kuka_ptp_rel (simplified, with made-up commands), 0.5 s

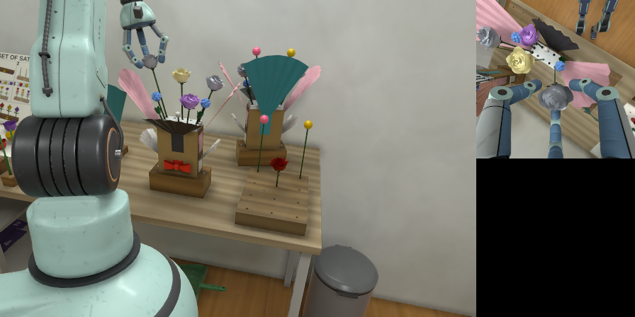R joints 12 24 72 -13 88 -71, 476 -162 333, -25 -21 -95, 45 84 -31, 50, tips 0 -33 147, 29 16 146, -28 16 147. Torso joints 273. Base. Camera -524 -73 570, 83 -31 -47, -31 -95 7

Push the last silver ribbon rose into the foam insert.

PTP_REL {A1 -0.10, A2 0.41, A3 -1.65, A4 0.28, A5 1.58, A6 -0.34}
GRIP(50.4)
